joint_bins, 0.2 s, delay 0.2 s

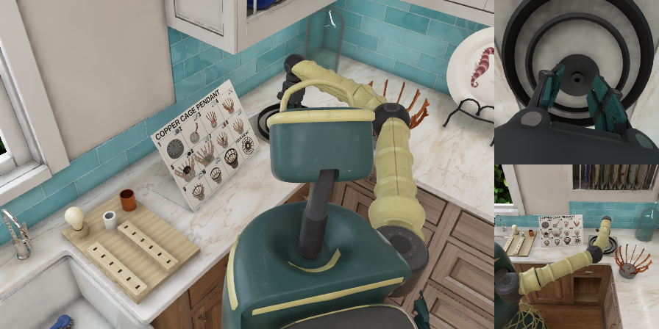R joints 93 30 80 54 -83 -85 -80, 992 -305 58, 0 0 -100, 97 22 0, 52. Torso joints 675. Base. Camera -445 258 1143, 72 -19 -66, -24 -97 1

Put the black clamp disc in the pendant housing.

126 127 127 126 128 130 127 118 128 128 128 128
